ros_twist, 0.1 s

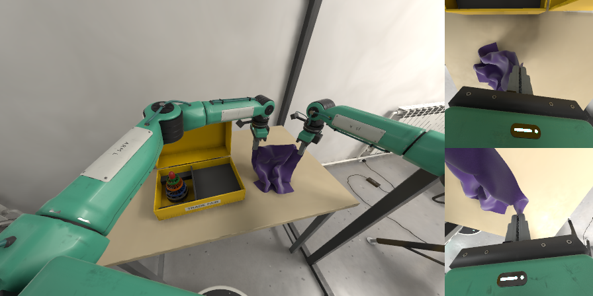R 715 -239 177, 0 0 -100, 80 -59 0, 2. L 716 -30 174, 1 0 -100, 96 27 0, 2. Base. Camera 141 15 630, 75 15 -64, 20 -98 0

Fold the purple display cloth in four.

right_twist: {linear: {x: 0.049, y: -0.001, z: 0.145}, angular: {x: 0.02, y: -0.01, z: 1.08}}
right_gripper: {position: 0.005}
left_twist: {linear: {x: -0.023, y: 0.044, z: 0.143}, angular: {x: 0.00, y: 0.00, z: 0.00}}
left_gripper: {position: 0.005}
cmd_vel: {linear: {x: 0.000, y: 0.000}, angular: {z: 0.00}}
